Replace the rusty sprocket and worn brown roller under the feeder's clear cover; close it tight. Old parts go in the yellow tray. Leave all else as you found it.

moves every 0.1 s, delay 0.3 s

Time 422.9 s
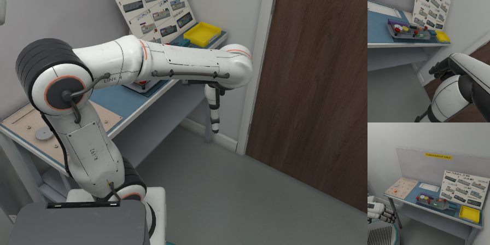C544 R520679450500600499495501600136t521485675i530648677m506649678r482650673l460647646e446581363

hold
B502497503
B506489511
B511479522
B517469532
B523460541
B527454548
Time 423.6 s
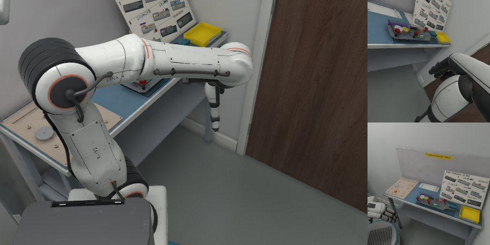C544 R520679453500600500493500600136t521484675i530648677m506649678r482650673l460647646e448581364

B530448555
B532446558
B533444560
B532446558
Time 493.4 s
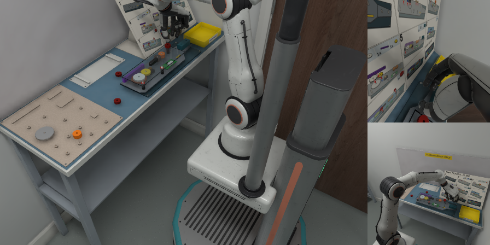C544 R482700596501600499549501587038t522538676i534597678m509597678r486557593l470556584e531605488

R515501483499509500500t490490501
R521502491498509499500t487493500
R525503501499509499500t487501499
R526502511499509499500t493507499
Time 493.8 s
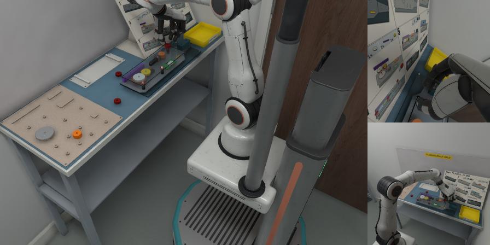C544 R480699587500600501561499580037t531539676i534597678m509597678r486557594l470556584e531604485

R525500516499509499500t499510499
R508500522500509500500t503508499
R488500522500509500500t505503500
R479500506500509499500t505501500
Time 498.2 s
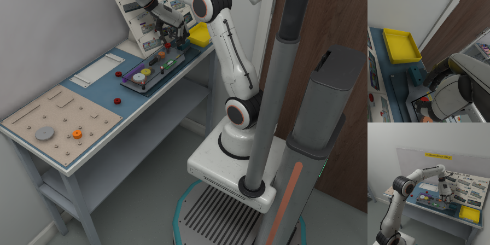C544 R483698582500600500600500510046t529530678i534597678m509597678r486557594l470556584e519613499

R518499517t503506499
R502500529t505503500
R486500520t505501500
R476500503t504500500
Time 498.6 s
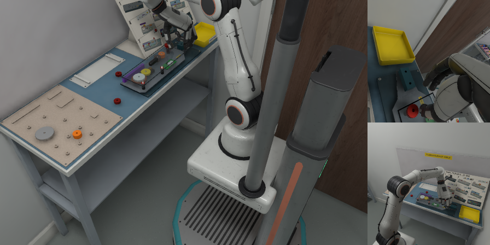C544 R493699580500600500599500511042t515533677i534597678m509597678r486557594l470556584e525609494

R475498492
R479499488t499493501
R488499483t494490502
R497500478t490488502
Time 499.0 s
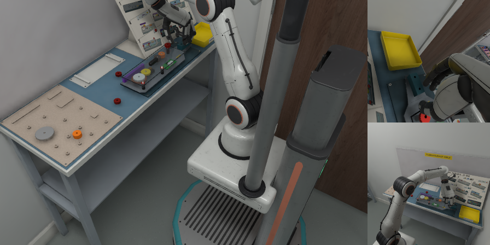C544 R489699587500600499599500510034t522542675i534597678m509597678r486557594l470556584e520613501

R508501480t486491501
R519503485t485500499
R528501494t492507499
R529499501t498509499
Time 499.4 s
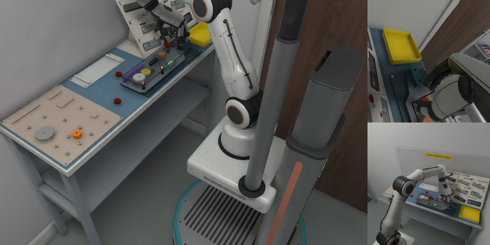C544 R483698583500600500600500510045t530531677i534597678m509597678r486557594l470556584e519613499

R518499517t501507500
R503499529t505504500
R487500520t506502500
R476500503
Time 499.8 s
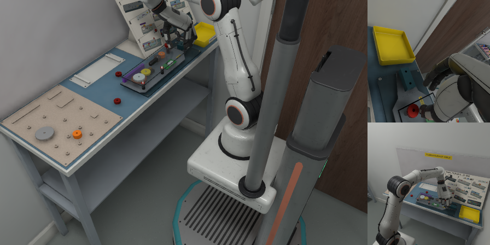C544 R493699580500600500599500511044t515532677i534597678m509597678r486557594l470556584e525609494

R475499492
R477499489t499493501
R478500486t495490502
R478501484t491488502
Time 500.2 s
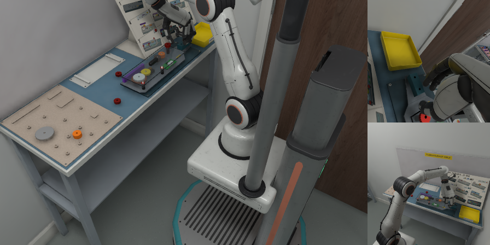C544 R489699587500600499599500510034t522542675i534597678m509597678r486557594l470556584e520613501

R486502488t491493501
Rt498499500
Rt501503499
hold
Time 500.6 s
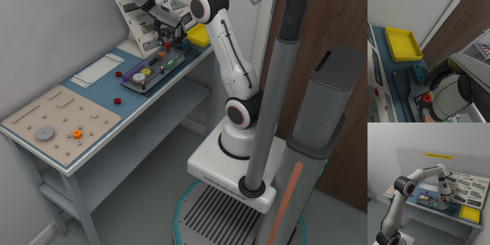C544 R479699583500600499599500510041t522535677i534597678m509597678r486557594l470556584e516615501

Rt502505500i500498500m500498500
Rt501509500i500492500m500492500
Rt500511500i500488500m500488500
Rt500511500i500489500m500489500
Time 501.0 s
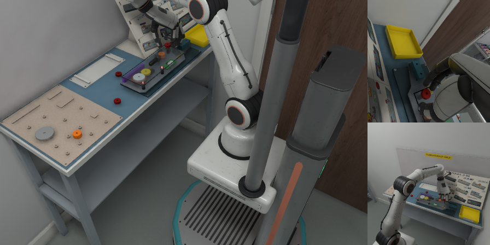C544 R478699582500600499599500510041t520535676i534597678m509597678r486557594l470556584e516615500

Rt500506499i500498499m500498499r500500499
Rt502514496i499495498m500495497r500500496l500500497
Rt503524491i498490496m499491495l501500496
Rt503525491i498488496m499488495r500500496
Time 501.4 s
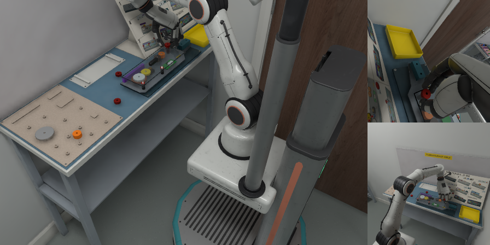C544 R478699582500600499599500510020t521546677i534587678m509587678r486557594l470556584e516615500

R501498499500498500500t502525491i498486496m499487495r500500496l501501496
R502498499500490500500t502525491r500500496
R502498499500480500500r500500496l500501497
R501498499500472500500r500501496l500501497
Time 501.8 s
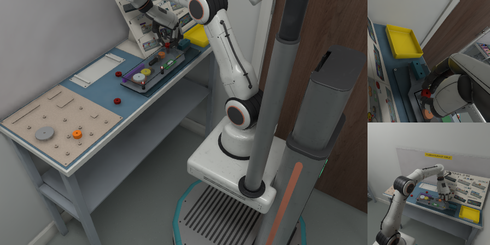C544 R478699582500600499599500511016t522549675i534586677m508586677r486557590l470556581e516615500

R501498499500466500500
R501498499501461500500r499501496l500501497
R501498499501457501500
R502498499501453501500r499501497l500501497
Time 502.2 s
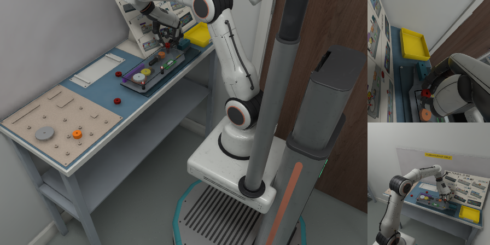C544 R478699582501600498593500536015t522549676i534585678m508585677r486557585l470557577e520611495

R502498499501453501500
R502497499501456501500r500502498
R501498499501459501500
R501498500501464501500
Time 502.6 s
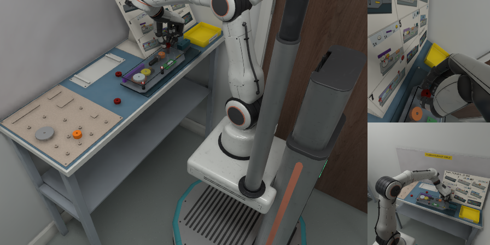C544 R479699582502600498553501585015t522549676i534585678m508585677r486558581l469559574e533603482

R501498500501469502500t501526490r500502499
R501498500501474502500
R501498500501477501500
R501498500500479501500
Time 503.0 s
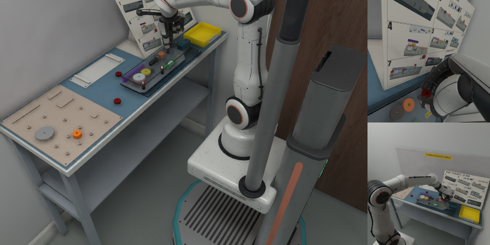C544 R479699581503600499495502600015t522549676i534585678m508585677r486560580l469559572e544600473

R501498500500480501500
R501498501500481501500
R501498501500481501500
R501498500500480501500
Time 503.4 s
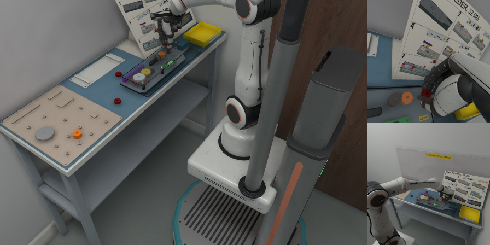C544 R479700581502600499459502591015t521549676i534585678m508586677r486561579l469559572e547599471

R501498500500479501500
R500498501499477501500
R500498501499475500500
R500497501500473501500
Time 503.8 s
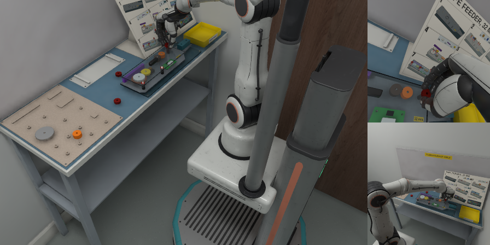C544 R479700581502600500434501575015t521549676i534585678m508586677r486561579l469559572e546600473

R500498501500468501500
R500498501499466501500
R500498501498461500500
R499498501499457500500
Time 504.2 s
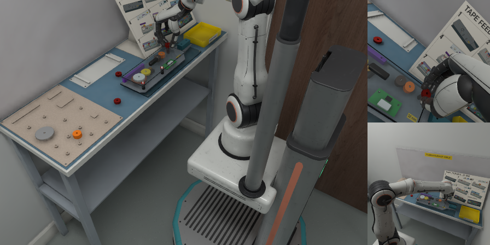C544 R479699581501600501411501545015t521549676i534585678m508585677r486561579l469559572e545601480

R499497501499457500500
R499497500498458500500
R499498500498463499500
R500500500498468499500
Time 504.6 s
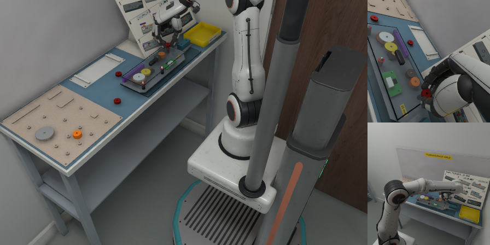C544 R479699582501600502401501489015t521548676i534585678m508585677r486561579l469559572e541605495

R500500500498473499500
R500500499498478499500
R499499499499485498500
R500498499499493498500t503525491i497487495
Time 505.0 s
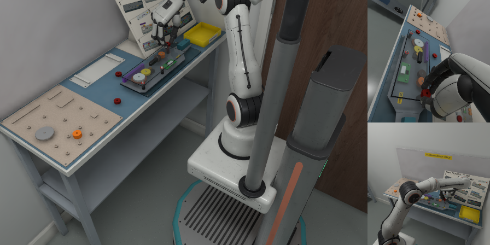C544 R479698582499600502422500437015t520549675i534585678m508586677r486561579l469559572e535614510

R500497499
R500495499
R501495498
hold
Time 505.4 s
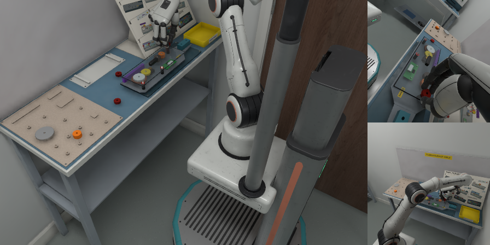C544 R479698582500600501439500421015t520549675i534585678m508586677r486561579l469559572e531619516

hold
hold
R500491499
R499484499500501500500
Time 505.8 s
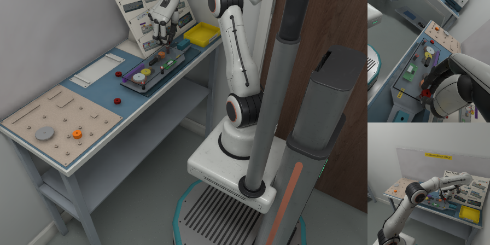C544 R479697582500600500439500421015t520549675i534585677m508586677r486561579l469559572e531619516

R496483497500503500500
R492488494500505500500
R486493491500507500500
R480497489500510500500
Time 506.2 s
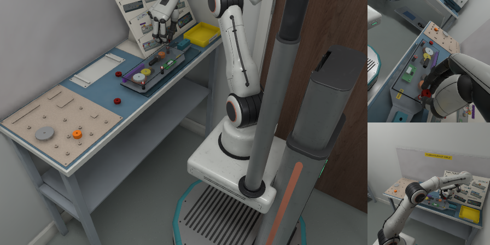C544 R478693582500600500438500421015t520549675i534585677m508586677r486561579l469559572e531619516

R473500486500514501500
R468500483501516501500
R463500480501519501500
R460499478501521501500
